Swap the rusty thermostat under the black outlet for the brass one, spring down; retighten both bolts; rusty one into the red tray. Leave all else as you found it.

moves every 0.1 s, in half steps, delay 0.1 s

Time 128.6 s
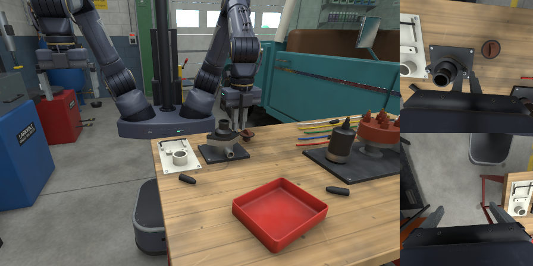C523 R413539402500600500596500528110e392467476 L533566408500600500592500538015e534471478

L500500502500374500500
L496502500500374500500
L494504500500372500500
L494508500500372500500
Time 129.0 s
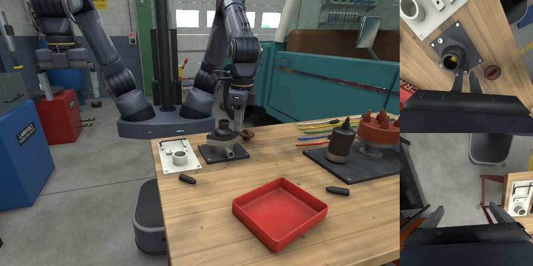C523 R413539402500600500596500528110e392467476 L533566408500600500529500596015e529470477

L496510502500372500500e459498488
L498506502500374500500
L498502502500380500485
L500498502500422498500
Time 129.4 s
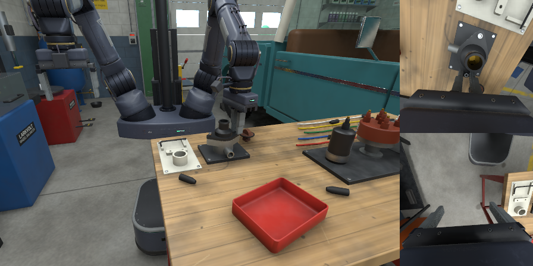C523 R413539402500600500596500528110e392467476 L532568408500600500443499582015e521470475

L502498502500468498500
hold
L500500502
hold
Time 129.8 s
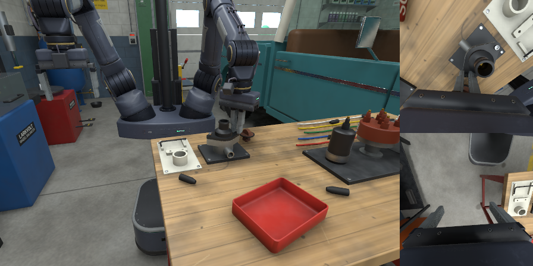C523 R413539402500600500596500528110e392467476 L532568408500600501418500558010e518470474

L500500502498508500500
L500500502498550500500
L500500502500596500500
L500500502502622500500
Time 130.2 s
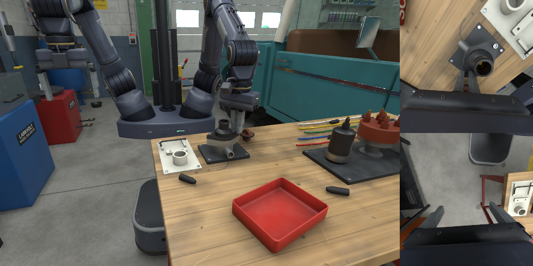C523 R413539402500600500596500528110e392467476 L532568408500600500426501568009e519470475

L500500502500628500500
L500500502500626502500
L500500502500628502500
L500500502500624500500
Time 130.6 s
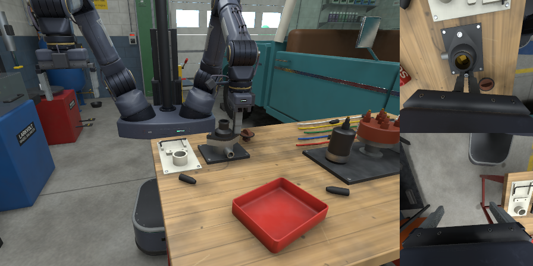C523 R413539402500600500596500528110e392467476 L532568408500600500505500600009e526470476

L500500502500628500500
L500500502500626500500
L500500502500626500500
L500500502500628500500
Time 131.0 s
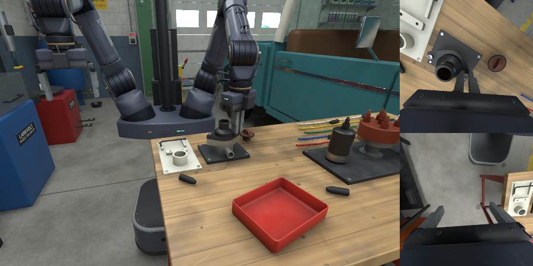C523 R413539402500600500596500528110e392467476 L532568408500600500581500559009e532471477

L500500502500626500500
L500500502500624500500
L500500502500626500500
L500500502500628500500
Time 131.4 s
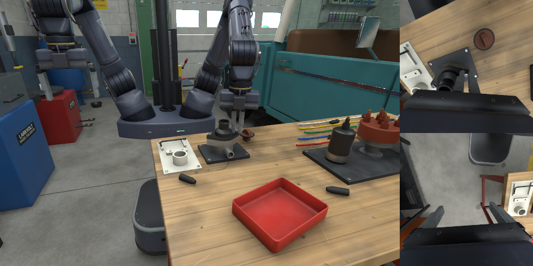C523 R413539402500600500596500528110e392467476 L532568408500600500596500474009e537473477

L500500502500630500500
L500498502500628500500
L500498502500626500500
L500498502498630500500
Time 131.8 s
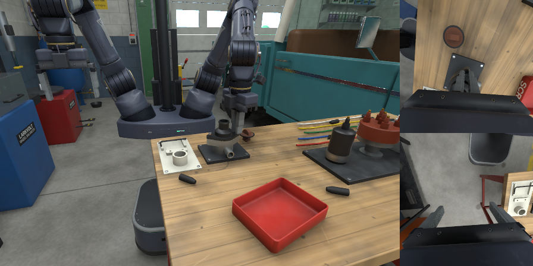C523 R413539402500600500596500528110e392467476 L532568408500600500540500409009e542474478

L500498502498622500510
L500498502500576500505
hold
L500500502500506500500
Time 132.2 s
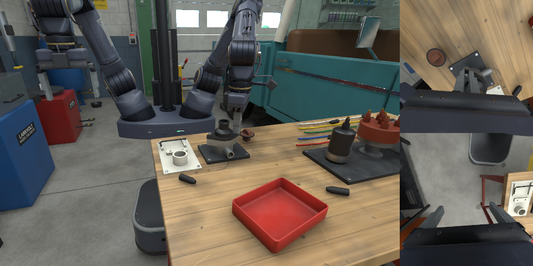C523 R413539402500600500596500528110e392467476 L532568408500600500465500407009e545476478

hold
hold
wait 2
L498492502
L498484502500496500500
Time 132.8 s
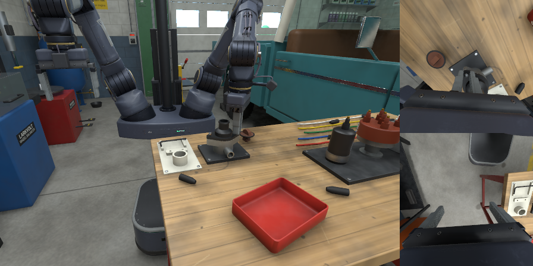C523 R413539402500600500596500528110e392467476 L532568408500600500462500408015e545476478

L500474502500482500500
L500464502500466500500
L500454502500440500500
L498450502500416500500
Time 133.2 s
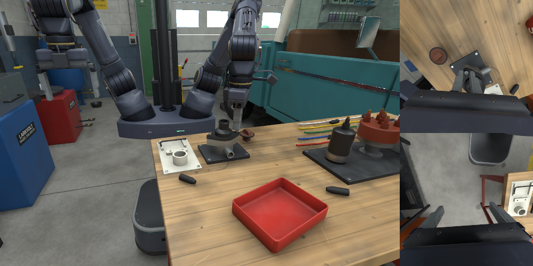C523 R413539402500600500596500528110e392467476 L532564408500600500473500404015e544475480

L496454500500400500500
L488460497500394500500
L478472495500390500500
L466482492500388500500
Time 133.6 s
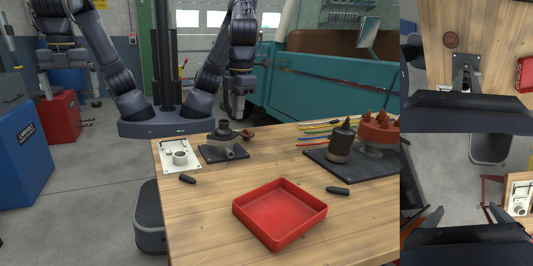C523 R413539402500600500596500528110e392467476 L531555408500600500538500408015e541472482

L459492490500388500500
L453496487500388500500
L453498487500390500500
L451498487500388500500
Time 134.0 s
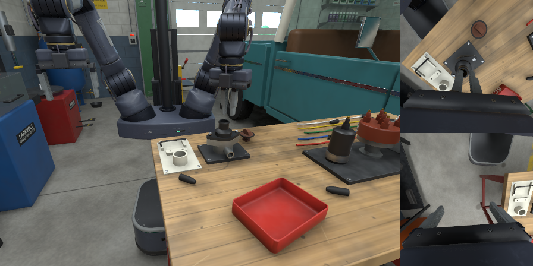C523 R413539402500600500596500528110e392467476 L523552406500600500592500462015e536471480

L453502489500386500500
L459502490500386500500
L470508494498388502500
L480512497498388500500
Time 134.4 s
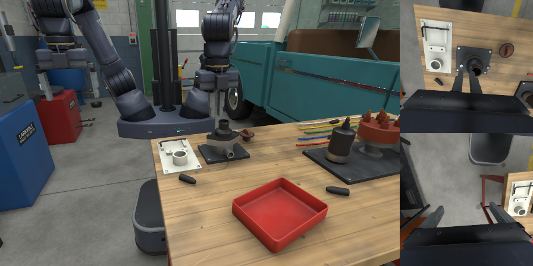C523 R413539402500600500596500528110e392467476 L514553403500600501592499539015e528471476

L490518499500390500500
L496520500500390500500
L500522502500388500500
L500524502500388500500
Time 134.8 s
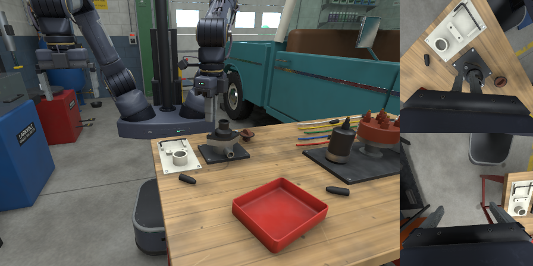C523 R413539402500600500596500528110e392467476 L511556402500600500538500593015e523470475

L500522502498398500500
L500518502498412500500
L500510502498438500500
L500506502500460500500
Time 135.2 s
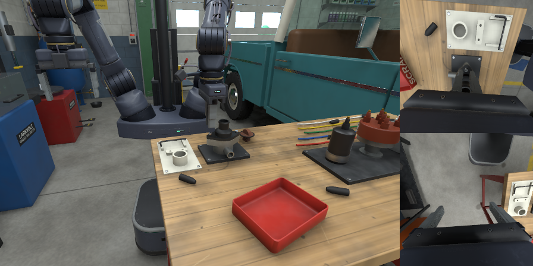C523 R413539402500600500596500528110e392467476 L511561402500600500468500595015e518470474

L502502502500482500500
hold
hold
L500498502500500500500
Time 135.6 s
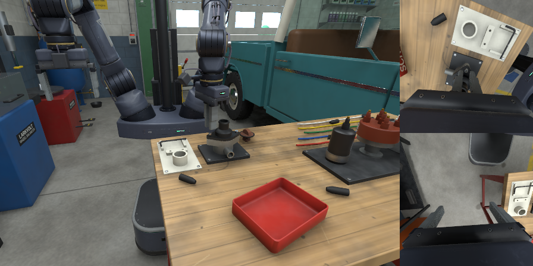C523 R413539402500600500596500528110e392467476 L511562402500600500450500587015e516470473

hold
L500502502
L500510502
L500520502
L500526502
L500526502500492500500
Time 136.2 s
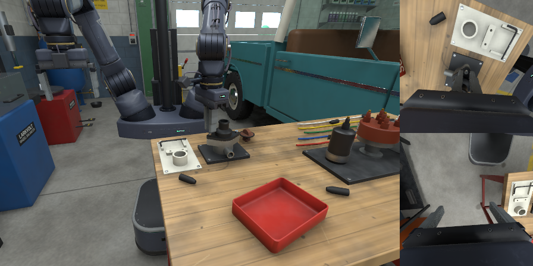C523 R413539402500600500596500528110e392467476 L511565402500600500450500587015e516471472

L500516502500452500500
L502504502498416500485
L500498502498430500500
hold
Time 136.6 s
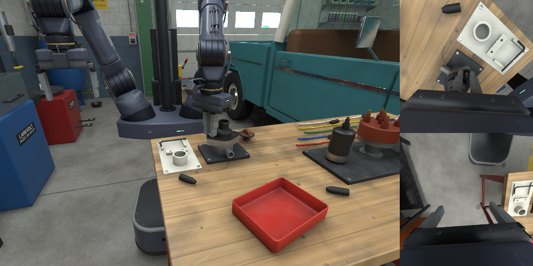C523 R413539402500600500596500528110e392467476 L511568402500600500422500562015e513471471

L502500502500494500500
hold
hold
L500500502500550500500
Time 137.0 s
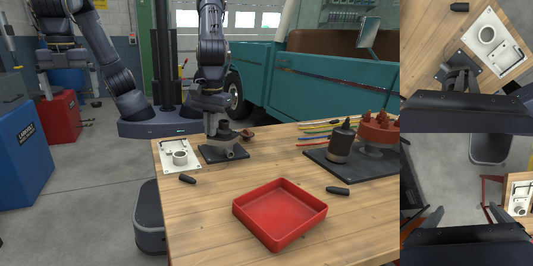C523 R413539402500600500596500528110e392467476 L511568402500600500418500557009e512471471

L500502502500600500500
L500502502500628500500
L500502502500628500500
L500502502500628500500
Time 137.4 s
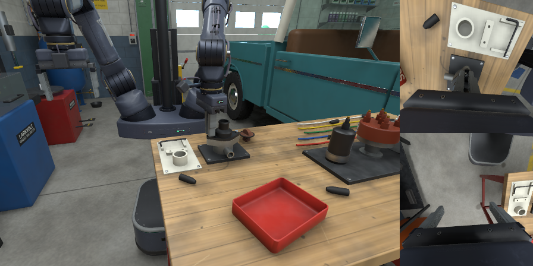C523 R413539402500600500596500528110e392467476 L511568402500600500471500596009e516472471

L500502502502628500500
L500502502502628500500
L500502502500628500500
L500502502500628502500
